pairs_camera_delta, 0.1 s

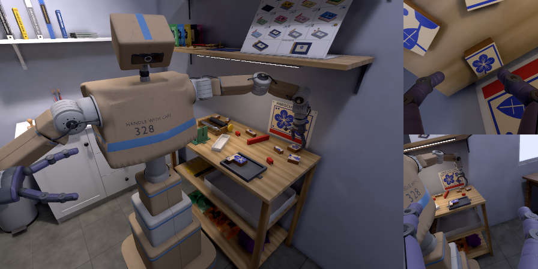R -319 93 473, 89 -15 42, 42 62 -66, 126, tips 0 -74 146, 0 74 147. L 551 46 1107, 22 78 58, -14 -57 81, 71, tips 0 44 146, 0 -44 147. Base. Camera 634, -1 -89 -46

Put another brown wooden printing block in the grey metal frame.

R: position x=+0 y=+0 z=+0 rotation rx=+0.0 ry=+0.1 rz=-0.1 | L: position x=+6 y=-9 z=+21 rotation rx=-3.5 ry=-12.1 rz=-11.3 grip=-1 thumb thumb_x=+0 thumb_y=+0 thumb_z=+0 index index_x=+0 index_y=+0 index_z=+0 | base forward=+0 left=+0 turn_left=+0.0
